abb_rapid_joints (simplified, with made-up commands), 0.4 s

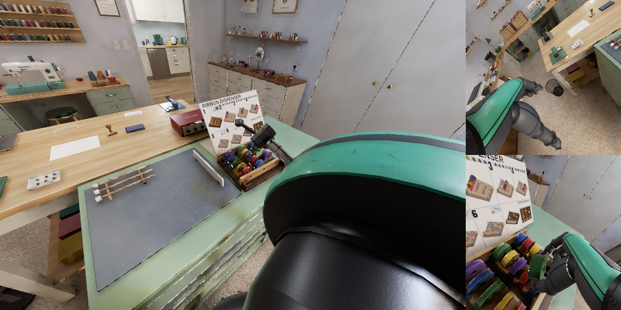R joints -18 39 31 121 3 -86 79, 384 -573 144, 29 -15 -94, 11 -98 19, 34, tips 15 12 125, 15 77 125, 7 45 63, -10 42 56, -22 42 51. L joints -14 86 62 107 90 -98 14, 396 451 455, 0 0 -100, -100 0 0, 96, tips 15 12 123, 21 -106 124, 4 -106 125, -13 -107 122, -28 -104 102. Torso joints 343. Base. Head -48 37. Camera 102 -65 563, 50 -59 -63, -74 -67 4
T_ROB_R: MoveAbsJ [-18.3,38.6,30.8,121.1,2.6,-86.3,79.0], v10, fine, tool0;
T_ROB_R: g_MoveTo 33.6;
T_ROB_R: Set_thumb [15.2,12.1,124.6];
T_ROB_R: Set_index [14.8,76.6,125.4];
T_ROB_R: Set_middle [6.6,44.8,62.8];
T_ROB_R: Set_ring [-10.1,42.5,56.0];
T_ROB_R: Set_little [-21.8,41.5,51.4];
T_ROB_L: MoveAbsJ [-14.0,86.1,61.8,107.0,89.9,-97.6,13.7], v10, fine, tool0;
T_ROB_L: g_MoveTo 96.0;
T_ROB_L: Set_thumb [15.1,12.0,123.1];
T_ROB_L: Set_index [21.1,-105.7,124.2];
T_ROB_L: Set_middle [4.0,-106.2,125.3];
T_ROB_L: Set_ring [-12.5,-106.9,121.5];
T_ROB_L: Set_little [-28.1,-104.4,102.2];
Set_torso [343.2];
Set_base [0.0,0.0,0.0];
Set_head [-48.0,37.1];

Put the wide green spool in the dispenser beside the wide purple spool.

T_ROB_R: MoveAbsJ [-15.5,35.0,42.1,109.0,8.4,-83.1,80.6], v300, fine, tool0;
T_ROB_R: g_MoveTo 18.1;
T_ROB_R: Set_thumb [16.0,24.9,123.5];
T_ROB_R: Set_index [16.0,64.0,123.6];
T_ROB_R: Set_middle [6.6,44.3,63.4];
T_ROB_R: Set_ring [-10.2,42.7,55.6];
T_ROB_R: Set_little [-21.2,41.1,51.8];
T_ROB_L: MoveAbsJ [-13.9,86.2,61.8,107.0,89.9,-97.7,13.6], v10, fine, tool0;
Set_base [0.1,-0.3,0.0];
